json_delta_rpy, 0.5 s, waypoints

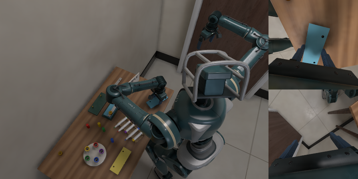R 367 -445 245, 0 0 -100, 0 100 0, 110. L 304 3 29, 1 -1 -100, 100 -4 1, 55. Base. Camera -154 508 1158, 46 -31 -83, -58 -81 -2

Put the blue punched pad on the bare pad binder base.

{"right": {"position": {"x": -0.2, "y": -0.1, "z": -0.3}}, "left": {"position": {"x": 23.4, "y": 32.5, "z": 110.0}, "rotation": {"roll": 0.1, "pitch": 0.3, "yaw": 5.2}, "grip": 0.42}, "base": {"forward": 0.0, "left": 0.2, "turn_left": 0.0}}
